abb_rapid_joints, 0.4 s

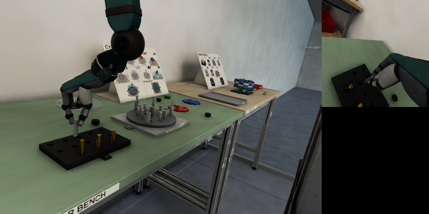R joints -21 79 114 -52 0, 448 164 86, 3 1 -100, 93 35 4, 1, tips 15 34 124, 17 56 126, 7 44 64. Torso joints 980. Base. Camera -18 490 297, 53 -81 -27, -81 -57 12
MoveAbsJ [-20.8,78.6,113.9,-51.6,0.1], vmax, fine, tool0;
g_MoveTo 0.6;
Set_thumb [15.5,34.1,124.3];
Set_index [16.7,55.8,125.6];
Set_middle [6.6,43.5,64.0];
Set_torso [980.4];
Set_base [0.0,0.0,0.0];

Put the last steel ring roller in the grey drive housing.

MoveAbsJ [-7.4,75.6,119.2,-53.9,0.2], vmax, fine, tool0;
g_MoveTo 0.0;
Set_thumb [16.5,44.8,121.2];
Set_index [18.2,45.0,121.6];
Set_middle [6.6,44.5,63.3];
